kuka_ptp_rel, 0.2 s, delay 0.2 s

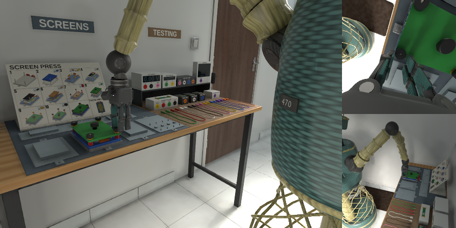R joints 144 22 -8 122 -35 -22 -26, 589 -391 64, 0 0 -100, 63 -78 0, 30. Torso joints 621. Base. Camera 487 412 349, -10 -95 -29, -99 10 3

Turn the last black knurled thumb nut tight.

PTP_REL {A1 -0.89, A2 -1.03, A3 1.58, A4 -1.07, A5 0.88, A6 -0.56, A7 0.76}
GRIP(29.8)
